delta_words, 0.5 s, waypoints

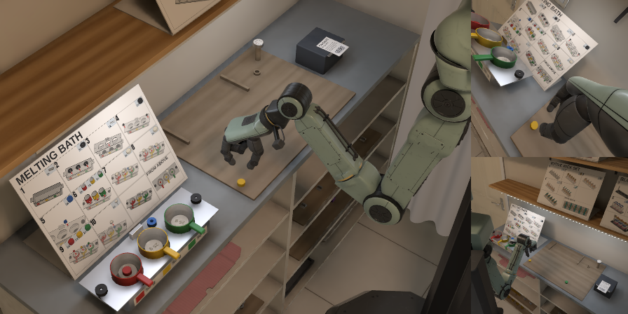R 16 1325 1244, 0 100 0, -96 0 29, 16, tips 20 32 148, 21 81 150, 8 52 90, -13 48 79. Base. Camera 1422, 0 72 69, 100 0 0

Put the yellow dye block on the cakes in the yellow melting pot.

R left 1 down 71 tipaway 0 open 2t500499500i500501500m500500500r500500501 B500500500
